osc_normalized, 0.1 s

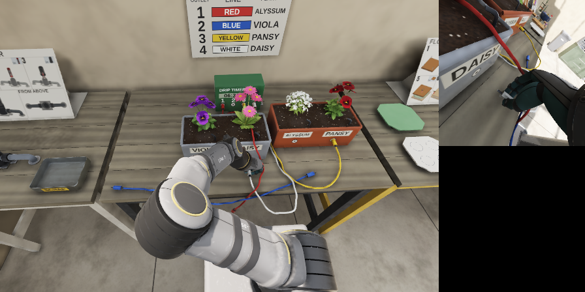R 389 27 890, 14 11 -98, 1 -99 -10, 9, tips 12 29 105, 20 50 105, 5 52 106. Base. Head -3 53. Camera 13 156 1558, 60 -3 -80, -5 -100 0

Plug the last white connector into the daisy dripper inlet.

[0.074, 0.002, 0.000, 0.002, 0.001, -0.036, 1.00, 0.000, 0.000, 0.000, 0.000, 0.000, 0.000, 0.000, 0.000, 0.000, 0.000, 0.000, 0.000, 0.000, 0.000]
